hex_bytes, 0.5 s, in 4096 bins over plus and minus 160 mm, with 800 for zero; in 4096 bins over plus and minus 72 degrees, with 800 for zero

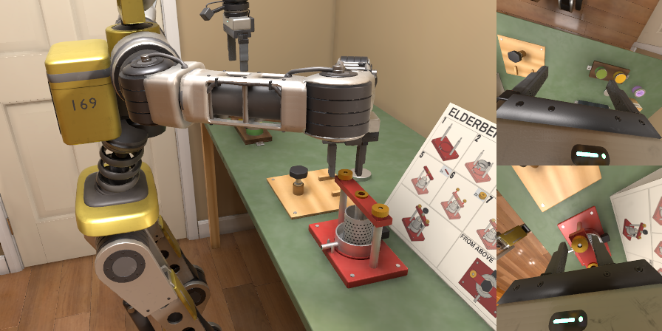R 191 458 845, 0 100 0, 100 0 5, 46. L -37 323 1229, 0 100 0, -28 0 96, 110. Base. Camera 1417, -1 46 89, 100 3 0

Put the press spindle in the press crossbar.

A587107308018045337AF800800800800800800000800800800
